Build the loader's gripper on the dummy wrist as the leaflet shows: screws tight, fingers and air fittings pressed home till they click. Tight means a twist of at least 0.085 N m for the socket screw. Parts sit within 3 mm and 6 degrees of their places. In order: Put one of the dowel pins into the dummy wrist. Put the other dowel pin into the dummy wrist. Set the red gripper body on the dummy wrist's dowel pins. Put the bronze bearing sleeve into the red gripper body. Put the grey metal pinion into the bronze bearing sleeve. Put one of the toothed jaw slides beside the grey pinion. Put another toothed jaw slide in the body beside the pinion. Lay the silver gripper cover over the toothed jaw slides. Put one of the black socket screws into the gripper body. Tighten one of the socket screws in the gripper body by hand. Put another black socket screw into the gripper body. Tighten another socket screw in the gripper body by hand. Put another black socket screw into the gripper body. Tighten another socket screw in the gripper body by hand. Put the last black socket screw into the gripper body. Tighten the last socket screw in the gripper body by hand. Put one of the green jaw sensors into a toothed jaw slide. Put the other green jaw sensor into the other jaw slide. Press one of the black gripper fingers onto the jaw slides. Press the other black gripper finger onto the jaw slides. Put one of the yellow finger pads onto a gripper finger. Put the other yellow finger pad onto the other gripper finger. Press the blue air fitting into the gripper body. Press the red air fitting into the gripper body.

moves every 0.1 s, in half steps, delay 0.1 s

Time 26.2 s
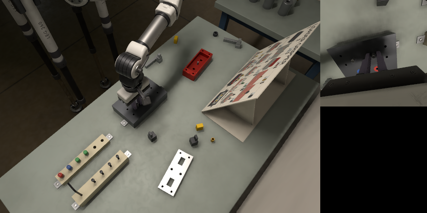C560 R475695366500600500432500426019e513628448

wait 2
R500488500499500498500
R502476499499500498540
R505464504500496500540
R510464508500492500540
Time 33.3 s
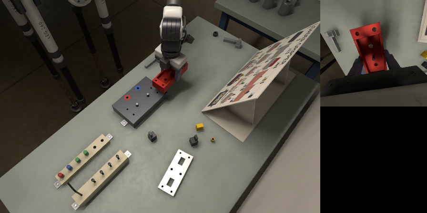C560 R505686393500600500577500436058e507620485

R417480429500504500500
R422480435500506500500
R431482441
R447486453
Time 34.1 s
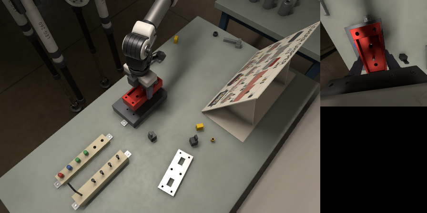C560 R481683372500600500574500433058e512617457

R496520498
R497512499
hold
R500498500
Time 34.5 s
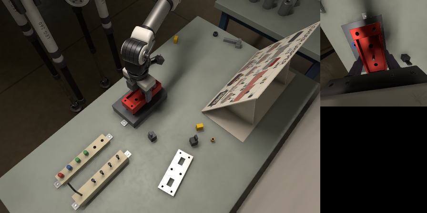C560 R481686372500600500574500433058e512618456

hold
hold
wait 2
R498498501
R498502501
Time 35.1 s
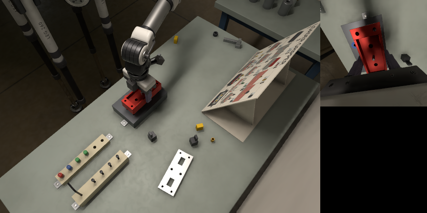C560 R481686372500600500574500433058e512618456

R498506501
R500508500499502498500
R500506500
R500506500
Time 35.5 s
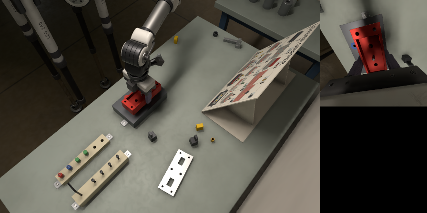C560 R481688372501600500573499432058e512619456

R499506503
R499508503
R500508500
R500508500
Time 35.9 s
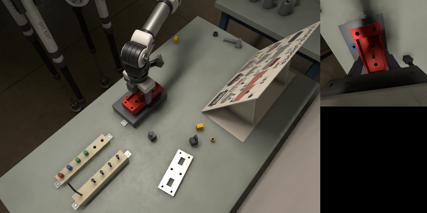C560 R480690372501600500573499432058e512620456

R500506500
R500506500
R500506500
R500508500
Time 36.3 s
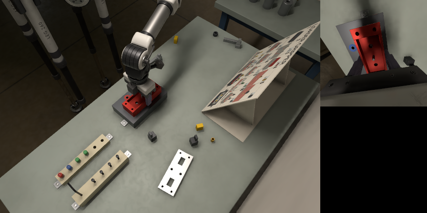C560 R481692372501600500573499432058e512621455

R500506500
hold
R500502500500500500500
hold
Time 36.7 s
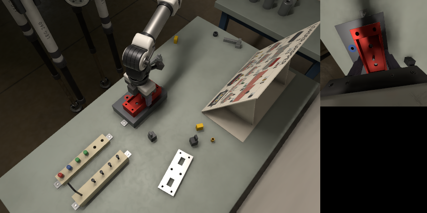C560 R481693372500600500573500432058e512622455

hold
hold
R500496500500500500500
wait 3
R500500500500500500510
R500500500500500500509
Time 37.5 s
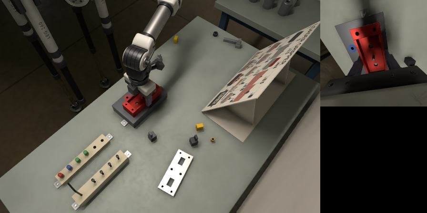C560 R481693372500600500573500432058e512622455

hold
hold
hold
hold
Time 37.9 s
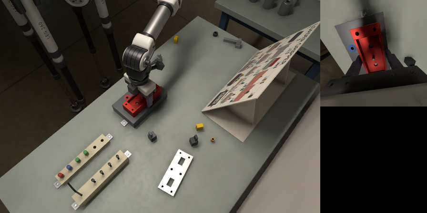C560 R481693372500600500573500432067e512622455

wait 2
R500488500
R500472500
R502454499499500498500
R505446497499500498465
R513452494
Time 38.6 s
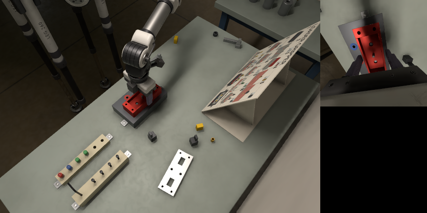C560 R481688372500600500573500432067e512619456

R520466487
R532482480
R544494475
R564506463
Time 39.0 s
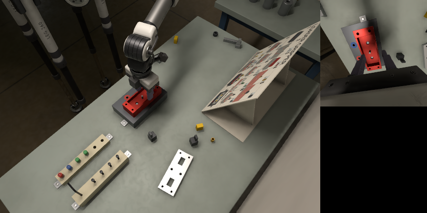C560 R484680369501600500573499432040e511616455

R581514452
R593520445
R599522444
R601524443
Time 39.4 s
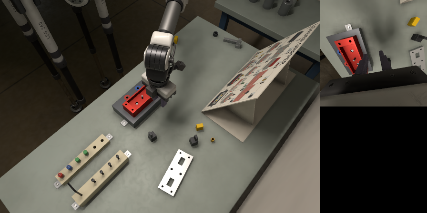C560 R502683359500600500573500432032e512619448

R603522442
R603522442
R600522441
R598520442
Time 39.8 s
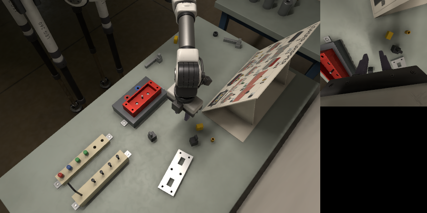C560 R520687349499600500573500432032e511623439

R593520445
R581518452501500497500
R567514461
R549510470
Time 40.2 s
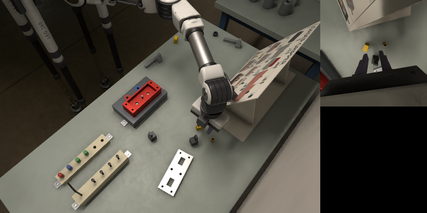C560 R538691338499600500573501432032e507628423

R534506479
R517502490
hold
hold
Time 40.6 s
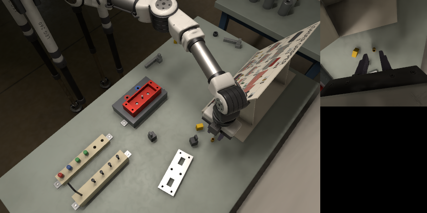C560 R546693334500600500573500432032e503630413

hold
hold
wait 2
R499514498
R498530497
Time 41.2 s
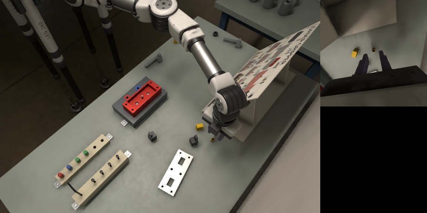C560 R546693334500600500573500432032e503630413

R497544495
R498546497
R497542499
R498532501
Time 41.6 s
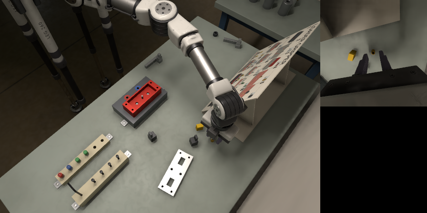C560 R545700333500600500573500432032e502634412

R500518500
hold
hold
R500498500500500500468
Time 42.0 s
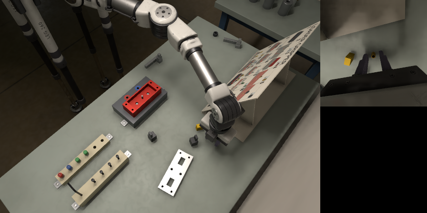C560 R545704333500600500573500432032e502636412

hold
R500500500
hold
hold
hold
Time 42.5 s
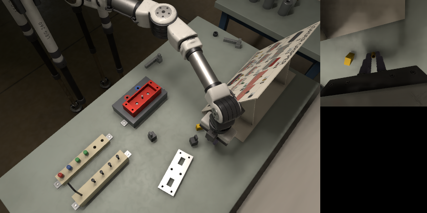C560 R545704333500600500573500432012e502636412

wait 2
R500486500
R500468500
R497450502500502500500
R490442506500506500500
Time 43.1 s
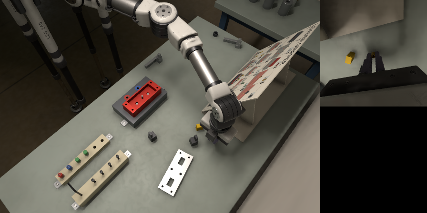C560 R545700333500600500573500432011e502633413

R480446513500514500500
R470454516500520500500
R457466526501530502500
R444472535501540502500
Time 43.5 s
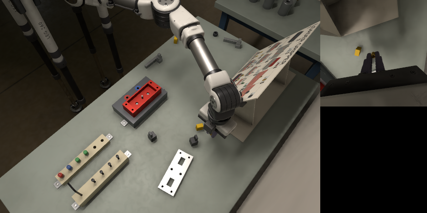C560 R540690336501600500566499425011e506627421

R425478546501552502500
R410480553501562502500
R402482558501568502500
R399484557502570503500
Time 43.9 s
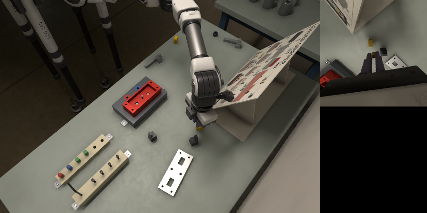C560 R525685345501600500533499406011e510622436

R400482559502570503500
R400482559502570503500e507496557
R400482559501570502500
R401484556501568502500
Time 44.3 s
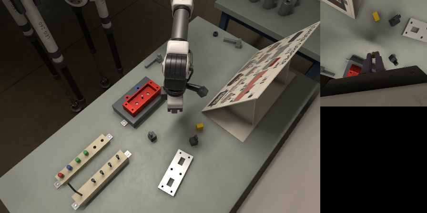C560 R505682357501600500485500401011e512621449

R409484554501564502500
R417486549502558503500
R433488539501548502500
R448492530501536502500
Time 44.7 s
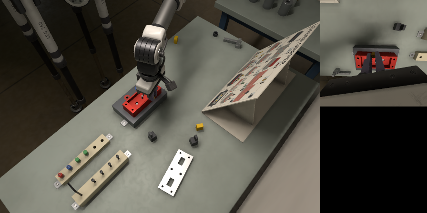C560 R489679367501600499449500414011e512619454

R465502519501524502500
R477512512501516502500
R487522506
R495524503500504500500
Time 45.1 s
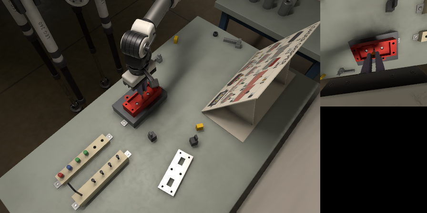C560 R481679372500600500433500426011e512620456

R498516501
hold
hold
hold
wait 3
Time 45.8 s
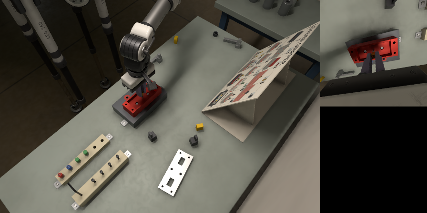C560 R481682372500600500432500427011e512621456

R500502500
R500506500499500498500
R501510502
R501512502
R501512502
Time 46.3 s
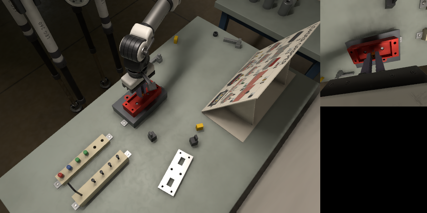C560 R481684372501600499432500426011e512621456

R500512500
R500510500
R500510500
R500512500
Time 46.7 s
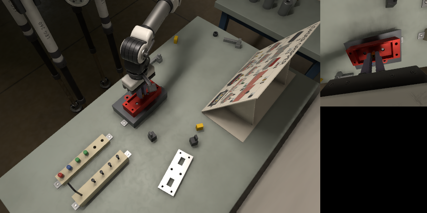C560 R481686372501600499432500426011e512622457

R500514500
R500512500
R500510500
R500512500
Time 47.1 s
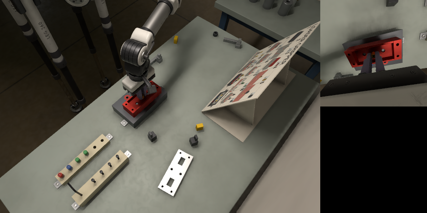C560 R481688372501600499432500426011e512623456

R500512500
R500512500
R500510500
R500512500
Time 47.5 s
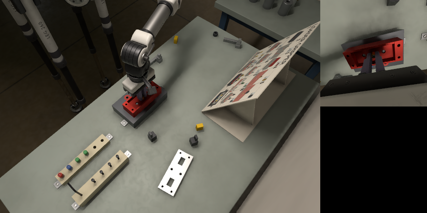C560 R481690372501600499432500426011e513624456

R502502499
hold
hold
hold
